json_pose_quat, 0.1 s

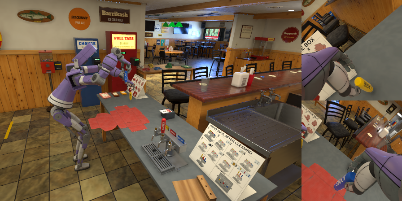R 484 -420 500, 0 0 -100, 99 17 0, 22, tips 15 27 124, 23 64 125, 6 64 125, -10 42 56. L 689 28 159, -1 1 -100, -100 7 1, 48, tips 15 -15 124, 24 -78 125, 7 -78 125, -10 -40 66. Base. Camera -24 -1984 881, 42 83 -38, 90 -43 4
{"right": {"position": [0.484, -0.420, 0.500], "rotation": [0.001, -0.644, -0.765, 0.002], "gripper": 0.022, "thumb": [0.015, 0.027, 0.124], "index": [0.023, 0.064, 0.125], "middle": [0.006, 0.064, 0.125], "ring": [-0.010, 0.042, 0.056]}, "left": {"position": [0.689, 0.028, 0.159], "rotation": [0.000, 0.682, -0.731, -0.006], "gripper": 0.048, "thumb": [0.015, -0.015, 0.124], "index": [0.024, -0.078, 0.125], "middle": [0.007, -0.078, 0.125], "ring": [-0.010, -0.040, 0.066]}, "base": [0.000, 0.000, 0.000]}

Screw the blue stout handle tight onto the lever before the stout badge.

{"right": {"position": [0.483, -0.419, 0.500], "gripper": 0.008, "thumb": [0.017, 0.047, 0.117], "index": [0.022, 0.054, 0.122], "middle": [0.006, 0.053, 0.121]}, "left": {"position": [0.691, 0.027, 0.157], "rotation": [-0.001, 0.681, -0.732, 0.001], "thumb": [0.015, -0.016, 0.124], "index": [0.023, -0.079, 0.125]}}
